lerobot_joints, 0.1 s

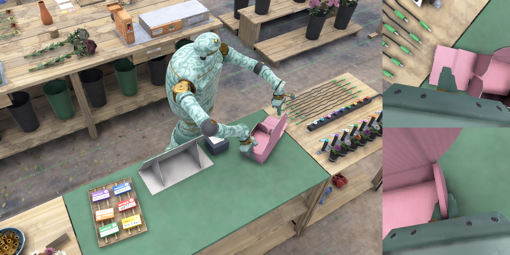R joints 103 36 -128 106 -152 60 -95, 553 -194 25, 52 0 -86, -8 -100 -5, 9. L joints 68 30 -56 93 93 -115 85, 575 156 109, 25 -9 -96, -6 -100 7, 0. Torso joints 293. Base. Camera 856 -1459 1632, -35 59 -73, 87 50 -1
{"right_j1.pos": 103.0, "right_j2.pos": 36.0, "right_j3.pos": -127.7, "right_j4.pos": 106.0, "right_j5.pos": -152.5, "right_j6.pos": 60.1, "right_j7.pos": -95.5, "right_grip.pos": 8, "left_j1.pos": 67.9, "left_j2.pos": 29.8, "left_j3.pos": -55.9, "left_j4.pos": 93.3, "left_j5.pos": 92.9, "left_j6.pos": -114.9, "left_j7.pos": 84.9, "left_grip.pos": 0, "t1.pos": 292.6, "forward.pos": 0.0, "left.pos": 0.0, "turn_left.pos": 0.0}

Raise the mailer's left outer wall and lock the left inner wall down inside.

{"right_j1.pos": 102.5, "right_j2.pos": 36.4, "right_j3.pos": -127.5, "right_j4.pos": 106.2, "right_j5.pos": -153.2, "right_j6.pos": 59.5, "right_j7.pos": -94.8, "right_grip.pos": 0, "left_j1.pos": 62.8, "left_j2.pos": 34.9, "left_j3.pos": -50.5, "left_j4.pos": 90.0, "left_j5.pos": 93.1, "left_j6.pos": -107.0, "left_j7.pos": 74.6, "left_grip.pos": 0, "t1.pos": 292.5, "forward.pos": -0.2, "left.pos": 0.2, "turn_left.pos": 0.0}
